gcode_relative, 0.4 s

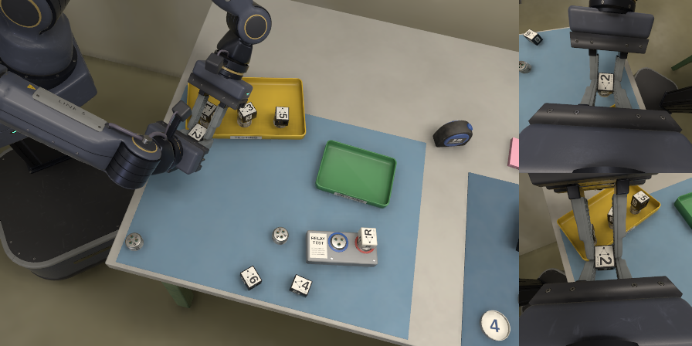R 372 380 79, -36 61 -71, 87 50 -1, 32. L 367 389 109, 34 -62 -71, -87 -49 1, 29. Camera 808 243 865, -36 24 -90, 46 89 6

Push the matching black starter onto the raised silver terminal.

T1 G91 G1 X0.0 Y0.0 Z0.0 A0.0 B0.0 C0.0 S0.5
T2 G91 G1 X-0.1 Y-0.9 Z2.3 A-0.1 B-0.1 C0.0 S0.2
